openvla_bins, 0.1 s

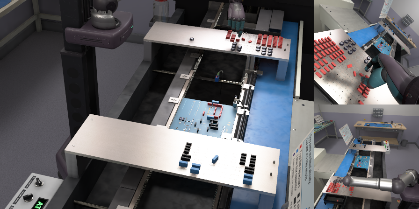R 380 -334 2098, 3 83 55, -2 56 -83, 12, tips 15 28 124, 16 66 125, 7 43 74, -10 40 66, -22 39 60. Base. Camera 1196, 1 -82 -57

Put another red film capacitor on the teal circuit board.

127 129 128 128 128 133 31 128 128 128 128 128 128 128 128 128 128 128 128 128 128 128 128 128 128
